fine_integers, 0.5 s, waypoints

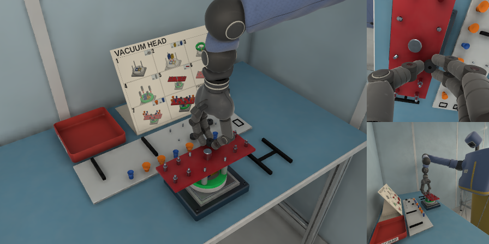R 671 -116 146, 3 0 -100, 96 29 3, 12, tips 0 -18 176, 15 16 177, -15 18 177. Base. Camera 101 261 755, 70 -35 -63, -45 -89 0
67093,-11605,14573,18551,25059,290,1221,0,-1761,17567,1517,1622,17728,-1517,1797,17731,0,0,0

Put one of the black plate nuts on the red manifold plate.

67157,-11541,14636,20153,23807,255,2163,0,-2291,17621,1517,2149,17745,-1517,2321,17758,0,-3,1
